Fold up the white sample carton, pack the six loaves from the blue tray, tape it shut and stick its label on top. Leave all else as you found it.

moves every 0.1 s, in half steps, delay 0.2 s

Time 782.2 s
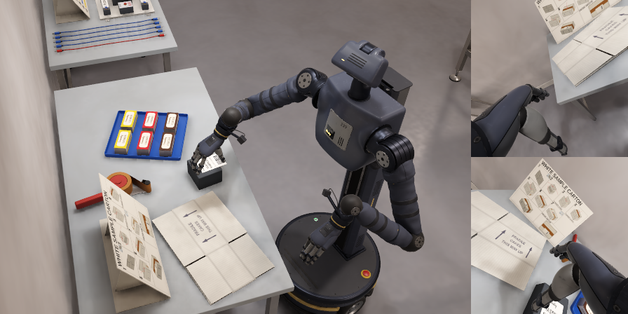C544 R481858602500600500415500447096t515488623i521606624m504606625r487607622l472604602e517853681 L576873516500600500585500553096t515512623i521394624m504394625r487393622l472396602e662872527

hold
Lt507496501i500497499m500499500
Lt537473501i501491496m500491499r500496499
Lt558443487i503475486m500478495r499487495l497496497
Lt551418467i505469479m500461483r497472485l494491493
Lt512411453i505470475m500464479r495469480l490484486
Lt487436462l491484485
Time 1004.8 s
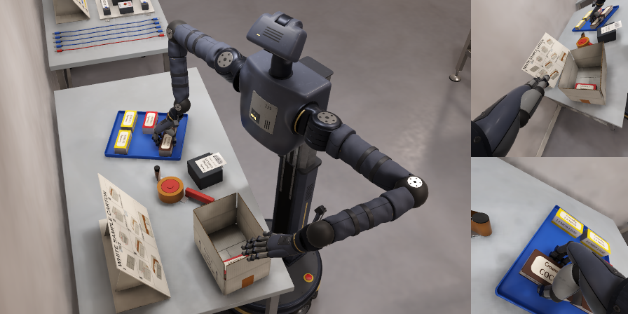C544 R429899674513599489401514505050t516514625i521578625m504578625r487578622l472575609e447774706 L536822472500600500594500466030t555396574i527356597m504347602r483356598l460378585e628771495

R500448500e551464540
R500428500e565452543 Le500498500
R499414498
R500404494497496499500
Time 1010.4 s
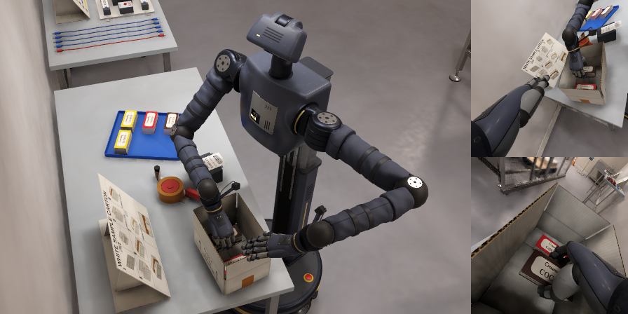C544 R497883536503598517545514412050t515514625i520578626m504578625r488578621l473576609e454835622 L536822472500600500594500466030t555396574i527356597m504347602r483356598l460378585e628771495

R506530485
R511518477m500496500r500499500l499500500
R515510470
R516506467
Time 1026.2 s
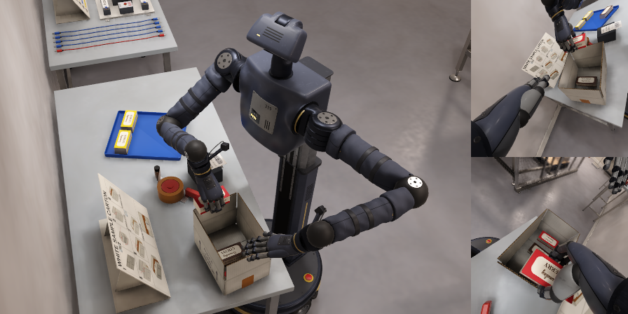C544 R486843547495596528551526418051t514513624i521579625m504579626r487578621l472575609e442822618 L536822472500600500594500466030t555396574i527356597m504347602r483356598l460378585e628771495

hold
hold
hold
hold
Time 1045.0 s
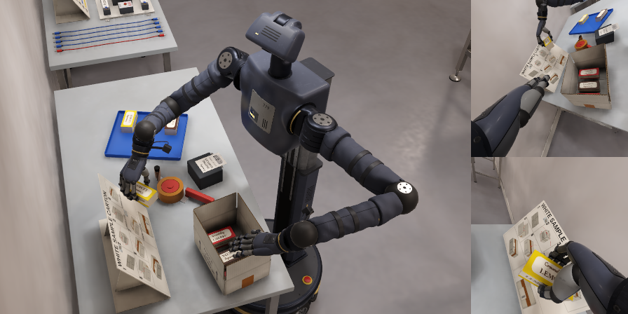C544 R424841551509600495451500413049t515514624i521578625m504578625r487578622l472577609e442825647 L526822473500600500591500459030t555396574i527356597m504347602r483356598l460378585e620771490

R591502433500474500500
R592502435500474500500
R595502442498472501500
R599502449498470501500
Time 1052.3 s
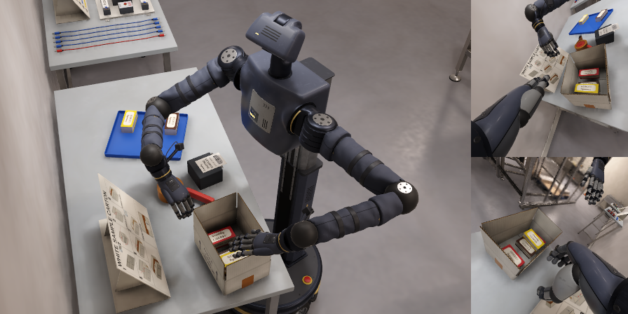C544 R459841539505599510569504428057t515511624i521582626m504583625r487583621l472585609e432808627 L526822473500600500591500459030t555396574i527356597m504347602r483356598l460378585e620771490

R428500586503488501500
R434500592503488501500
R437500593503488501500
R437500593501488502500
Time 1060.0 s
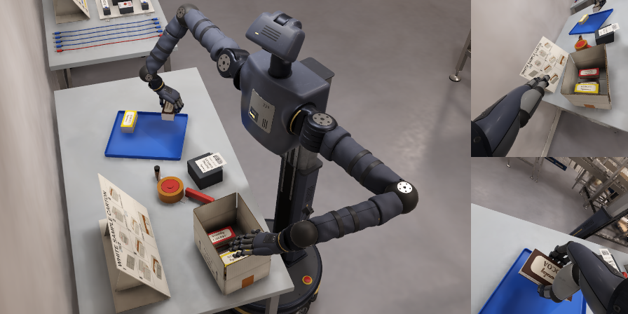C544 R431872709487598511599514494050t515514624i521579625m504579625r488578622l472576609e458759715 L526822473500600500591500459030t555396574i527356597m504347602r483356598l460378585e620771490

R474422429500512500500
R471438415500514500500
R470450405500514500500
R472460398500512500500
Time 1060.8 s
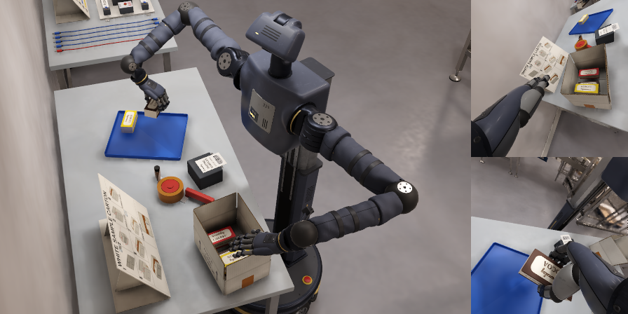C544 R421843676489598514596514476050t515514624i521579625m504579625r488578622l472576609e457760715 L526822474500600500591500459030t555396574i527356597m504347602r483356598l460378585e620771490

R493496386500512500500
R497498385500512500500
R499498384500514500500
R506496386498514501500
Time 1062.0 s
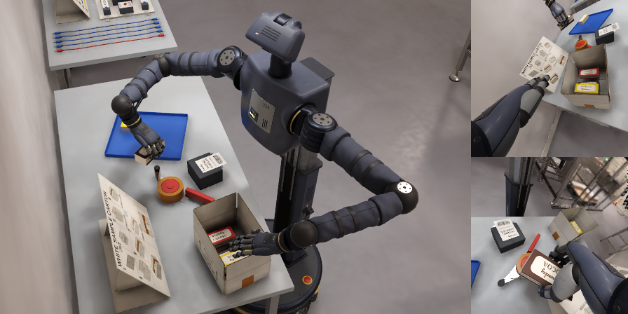C544 R424840607493598516586514450050t514514624i521579625m504579625r488579621l473576609e432798678 L526822473500600500591500459030t555396574i527356597m504347602r483356598l460378585e620771490

R560502403498514501500e492524427
R565502404498514501500
R565502406498514501500
R568502409498514501500t500515498m501495499
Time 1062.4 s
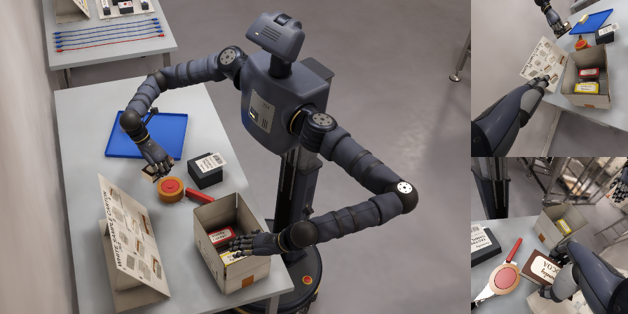C544 R434840585495598517580514442050t514514624i521579625m504579625r488579621l473576609e429804662 L526822473500600500591500459030t555396574i527356597m504347602r483356598l460378585e620771490

R575502415500516500500
R581502422498516501500t500516498i500492499l499500500
R587502426498516501500
R591502431497516499500
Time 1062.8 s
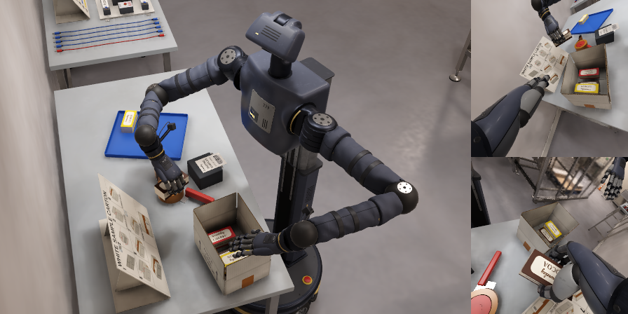C544 R449841565497598518574514434050t514514624i521578625m504579625r488579621l473576609e430808645 L526822473500600500591500459030t555396574i527356597m504347602r483356598l460378585e620771490

R594502434497518499500
R598502441500518500500
R600500447500520500500
R599500456498522501500
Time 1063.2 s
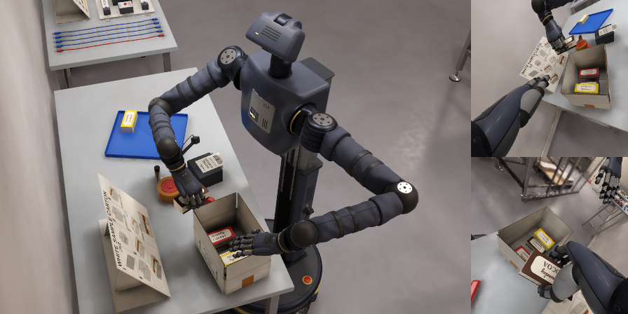C544 R470842548499598517564514424050t515514624i521579625m505579625r488579621l472577609e434813629 L526822473500600500591500459030t555396574i527356597m504347602r483356598l460378585e620771490

R593500464498522501500
R572500476498518501500r499498500l501499500
R548500486499514498500
R521500495499508498500
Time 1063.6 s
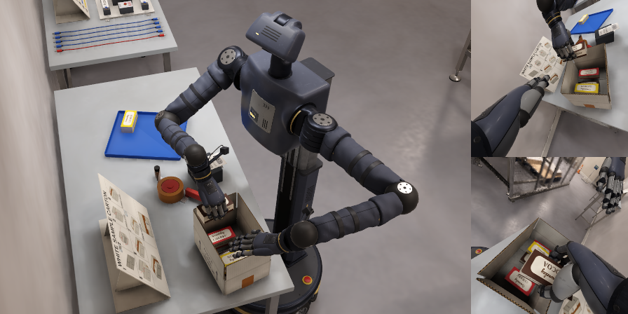C544 R491842537502598517551514415050t515514624i521579625m505579625r488579621l472577609e442816616 L526822473500600500591500459030t555396574i527356597m504347602r483356598l460378585e620771490

hold
hold
hold
hold
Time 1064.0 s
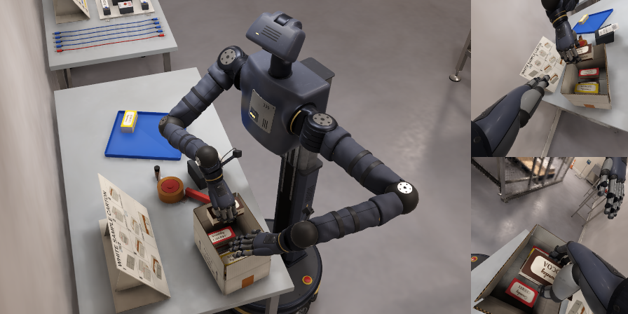C544 R497842535503598517545514412050t515514624i521579625m505579625r487579622l473577609e445818612 L526822473500600500591500459030t555396574i527356597m504347602r483356598l460378585e620771490

R500514500
R500532500
R498554501
R498570501
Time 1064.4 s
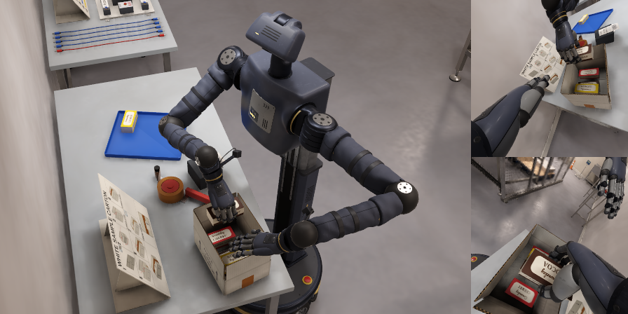C544 R497842535503599517546513412050t515514624i521579625m505579625r487579622l473577609e445818613 L526822473500600500591500459030t555396574i527356597m504347602r483356598l460378585e620771490

R498580501
R500584500
R500584500
R501582502
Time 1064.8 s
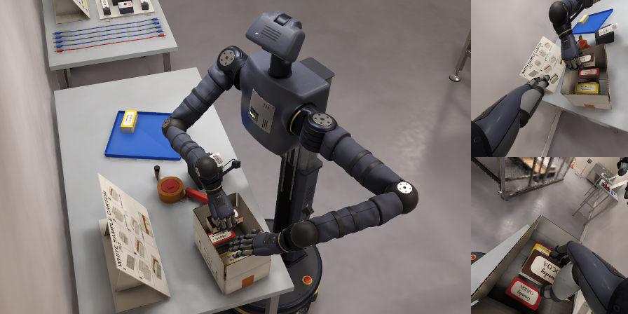C544 R497855535504598517546514412050t515514624i521579625m505579625r487579622l473577609e447823617 L526822473500600500591500459030t555396574i527356597m504347602r483356598l460378585e620771490

R500578500
R501572502
R502560499t501516498r501498500l499499500
R503546497
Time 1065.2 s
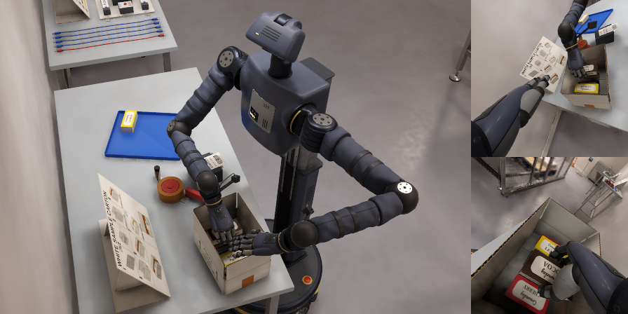C544 R497875535504598517546514412050t515514624i521579625m505579625r487579622l473577609e452829620 L526822473500600500591500459030t555396574i527356597m504347602r483356598l460378585e620771490

R508528487
R511516475
R515508470
R516506467e514494466
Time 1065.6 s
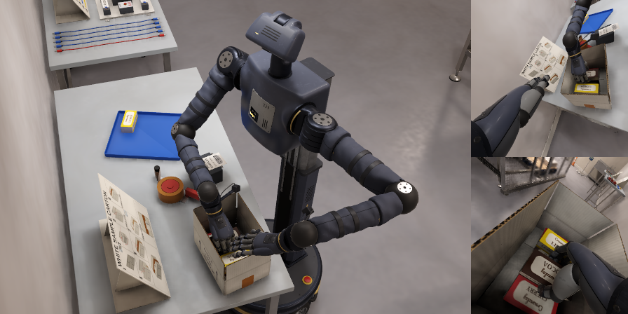C544 R497885535504598517546514412050t515514624i521579625m505579625r487579622l472576609e455832620 L526822473500600500591500459030t555396574i527356597m504347602r483356598l460378585e620771490

R512504475
R507504485
R504502494
hold
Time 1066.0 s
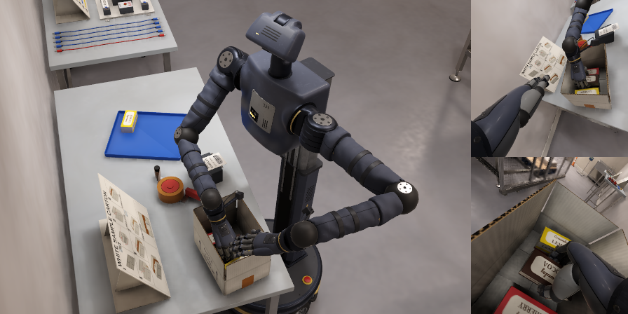C544 R501887528503598517546514412050t515514624i521579625m505579625r487578622l472576609e458831614 L526822473500600500591500459030t555396574i527356597m504347602r483356598l460378585e620771490

Rt500516498m500496499l501499500
hold
Rt500512499i500494500m500497500
Rt500504500i500498500m500499500r500499500
Rt500499500i500501500m500501500r500501500l499501500
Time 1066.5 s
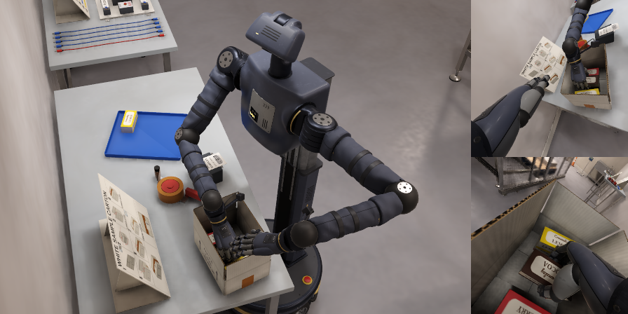C544 R501888527504599517546513412050t515514624i521579625m505579625r487578622l473576609e459831613 L526822473500600500591500459030t555396574i527356597m504347602r483356598l460378585e620771490

Rt500498500i500502500m500502500r500502500l499503500
Rt500497500i500503500m500504500r500504500l499504500
Ri500503500l500504500
R500500500l500502500
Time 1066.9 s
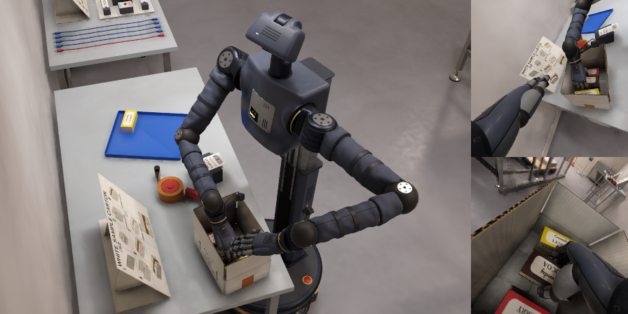C544 R501888527504599517546513412052t515512625i521580626m504580626r487579622l472577609e459831613 L526822473500600500591500459030t555396574i527356597m504347602r483356598l460378585e620771490

Rm500502500r500501500
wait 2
R500498500
R500492500
R500482500
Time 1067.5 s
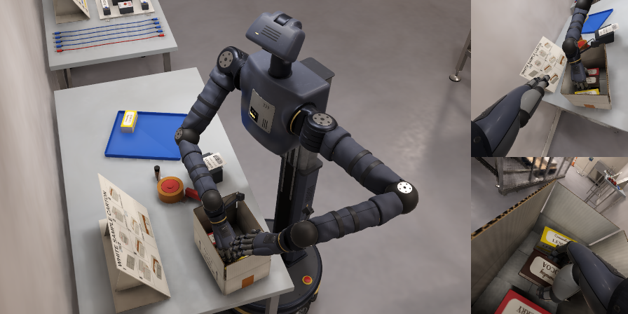C544 R501888527503599517546513412058t515510625i521583626m504583626r487583622l472581609e459831613 L526822473500600500591500459030t555396574i527356597m504347602r483356598l460378585e620771490

R500468500r500501500l500503500
R500452500m500499500l500504500
R499434503t500501500
R498420501l500502500
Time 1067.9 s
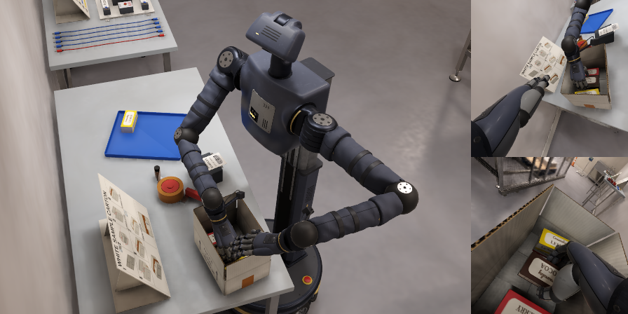C544 R501885527503599517545513412058t515510625i521583626m504584626r487583622l472581609e458830613 L526822473500600500591500459030t555396574i527356597m504347602r483356598l460378585e620771490

R500406500
R500396500
R496394499501504502500
R487400500503508501500
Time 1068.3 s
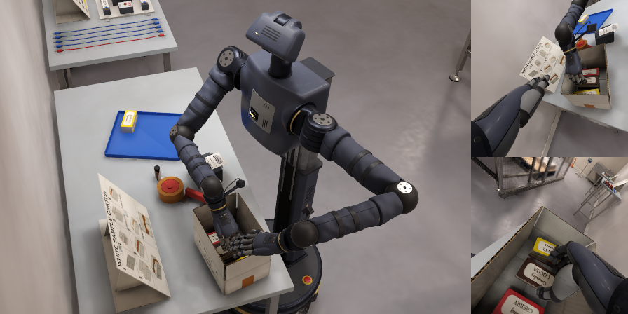C544 R501868527503599516545513412057t515510625i521583626m504583626r487583622l472585609e454826611 L526822473500600500591500459030t555396574i527356597m504347602r483356598l460378585e620771490

R463420502502520499500
R436444505502530499500
R408468510503538501500
R391482516503540501500
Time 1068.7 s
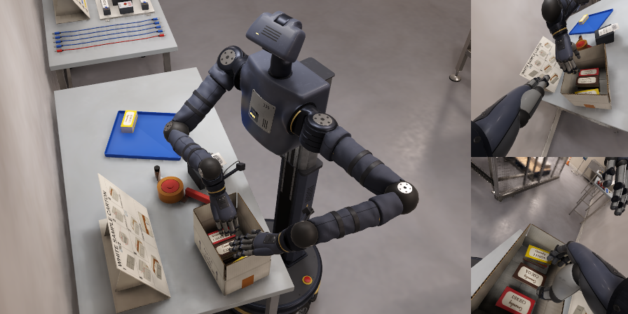C544 R498847527504599517539514409057t515511625i521583626m504583626r487583622l472585609e449819608 L526822473500600500591500459030t555396574i527356597m504347602r483356598l460378585e620771490

R385492522504540499500
R390494529504536499500
R392496537503532501500
R394498542503530501500
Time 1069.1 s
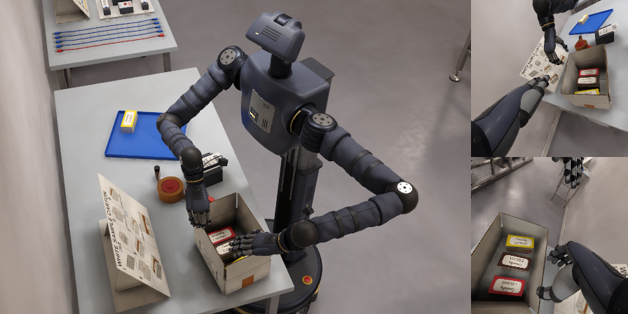C544 R476842530509598517511516402057t515511625i521583626m504583626r487583622l472585609e442817617 L526822473500600500591500459030t555396574i527356597m504347602r483356598l460378585e620771490

R394500549503528501500e472486567
R395500551502528499500e474484568
R399498556500528500500
R405500562502526499500
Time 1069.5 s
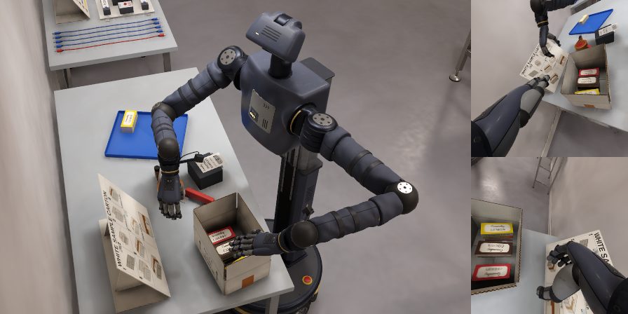C544 R454842539513598516489517402057t515511625i521583626m504583626r487583622l472585609e436815630 L526822473500600500591500459030t555396574i527356597m504347602r483356598l460378585e620771490

R410500571503524501500
R414500576503524501500
R415500580502524499500
R415500580502524499500
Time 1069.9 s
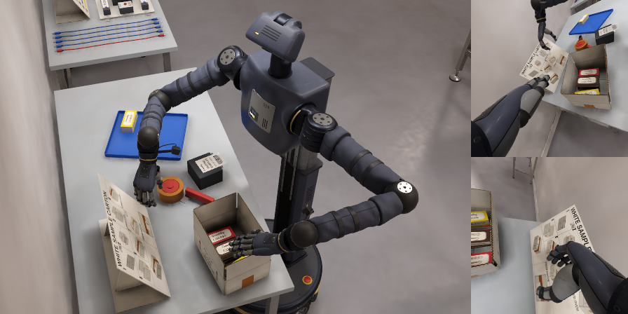C544 R433841552516598514470518406057t515511625i521583626m504583626r487583622l472585609e432812645 L526822473500600500591500459030t555396574i527356597m504347602r483356598l460378585e620771490

R418500581502524499500
R423502583502524499500
R430504592502524499500
R435502596502524499500
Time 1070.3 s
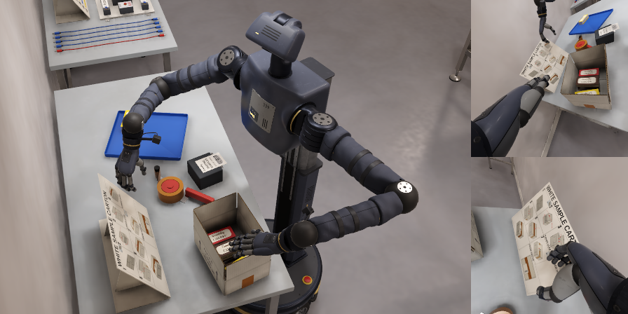C544 R415841569519598512454519413057t515511625i521583626m504583626r487583622l472585609e432809661 L526822473500600500591500459030t555396574i527356597m504347602r483356598l460378585e620771490

R443502600502522499500
R446504601500522500500
R446506603502522499500e519460576
R447506605502522499500e521458569
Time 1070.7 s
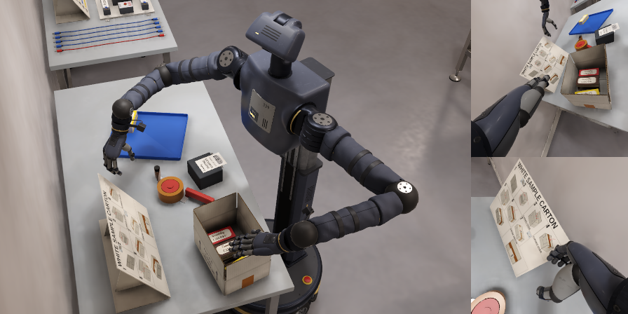C544 R401842589521597509440520423057t515511625i521583626m504583626r487583622l472585609e434804677 L526822473500600500591500459030t555396574i527356597m504347602r483356598l460378585e620771490

R449506604502522499500
R455508604502522499500
R463510608502522499500
R472514611500520500500
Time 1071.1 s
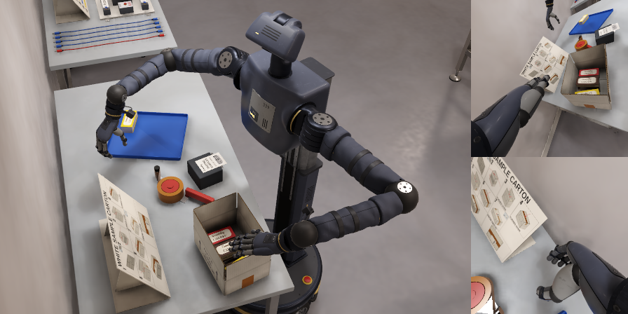C544 R391843608523597507429521433057t515511625i521583626m504583626r487583622l472585609e439796692 L526822473500600500591500459030t555396574i527356597m504347602r483356598l460378585e620771490

R477516611500520500500
R479516613501520497500
R479516613501522497500
R479518613502522499500
